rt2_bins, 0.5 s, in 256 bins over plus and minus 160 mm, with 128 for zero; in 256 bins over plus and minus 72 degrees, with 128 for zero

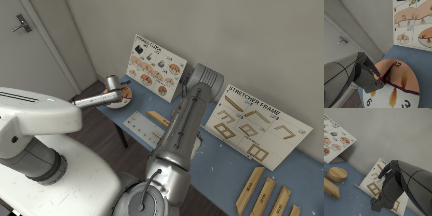R 458 -230 192, 52 -9 -85, 84 -11 53, 41, tips 12 11 130, 16 90 132, 6 47 80, -11 44 72. L 598 355 76, 1 2 -100, -54 -84 -3, 6, tips 16 -35 134, 17 -67 135, 7 -47 80, -11 -44 71. Base. Camera 65 -276 1004, 50 27 -82, 47 -88 -1

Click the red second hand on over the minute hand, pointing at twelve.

0 128 128 128 128 128 128 154 128 128 128 128 128 128 128 128 128 128 128 128 128 130 130 128 128 128 255 129 124 128 129 131 128 128 128 128 128 128 128 128 128 128
